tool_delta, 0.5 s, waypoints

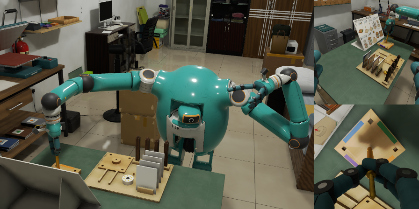R -403 729 1117, 0 100 -1, -49 1 87, 0, tips 0 -7 144, 12 2 144, -12 14 147. L 359 458 1158, -90 29 -33, -35 -3 94, 126, tips 0 75 145, 12 -74 147, -12 -74 147. Base. Camera 873, 2 40 92, 100 -4 0

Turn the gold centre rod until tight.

R502501502501500625500t500507497i500498500m500487495 L500500500 B500500500
